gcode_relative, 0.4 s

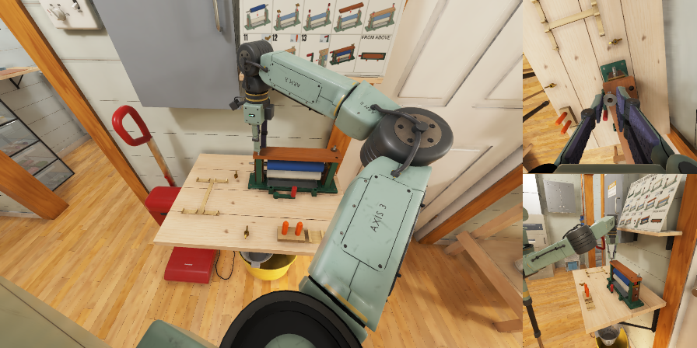R 694 218 206, 0 -2 -100, 100 3 0, 20. Base. Head 21 43. Camera 233 30 540, 68 26 -69, 36 -93 0

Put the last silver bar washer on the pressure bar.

G91 G1 X-0.1 Y0.3 Z-16.1 A0.0 B0.0 C0.0 S14.9
